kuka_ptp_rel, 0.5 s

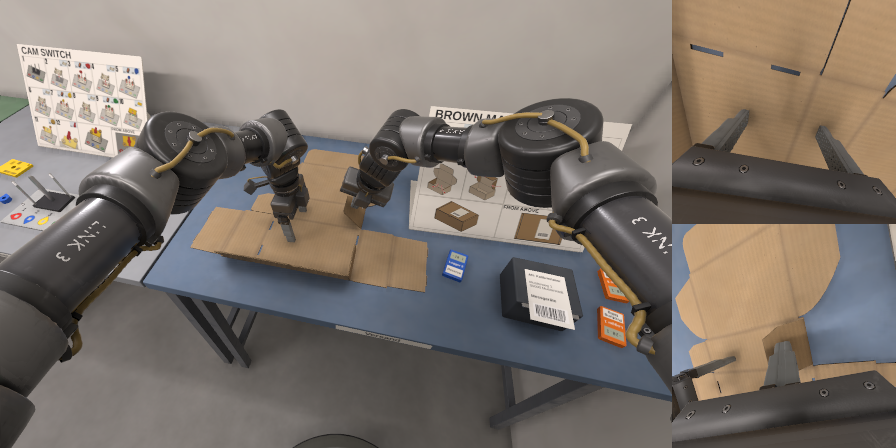R joints 87 2 -118 57 -44 0 -16, 697 -34 875, 35 21 -91, -18 -94 -28, 0. L joints 85 -3 -132 36 -53 33 42, 662 118 836, -2 -10 -99, 98 -19 0, 94. Torso joints 774. Base. Head 2 50. Camera 124 1 1466, 65 2 -76, 3 -100 0

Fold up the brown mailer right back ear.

R: PTP_REL {A1 -3.44, A2 -8.16, A3 -3.20, A4 -13.10, A5 -1.63, A6 3.94, A7 -2.38}
R: GRIP(0.3)
L: PTP_REL {A1 -0.02, A2 -0.05, A3 -0.05, A4 -0.07, A5 0.00, A6 0.04, A7 0.01}
L: GRIP(94.0)
